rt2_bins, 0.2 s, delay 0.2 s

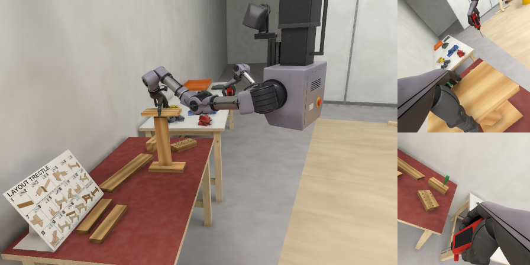R 660 -459 338, 0 0 -100, 97 26 0, 33, tips -4 21 122, 22 64 124, 5 72 125, -14 78 122, -32 67 109. L 712 161 376, 0 6 -100, -45 89 5, 94, tips 16 -5 127, 27 -115 118, 5 -114 120, -17 -113 119, -40 -105 101. Base. Camera -457 1206 801, 61 -71 -34, -77 -63 -6

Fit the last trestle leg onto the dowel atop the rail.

0 128 128 128 128 128 128 209 128 128 128 128 128 128 128 128 128 128 128 128 128 128 128 128 128 124 128 128 128 44 128 128 128 128 129 128 128 128 128 128 127 128 128 128 128 128 128 128
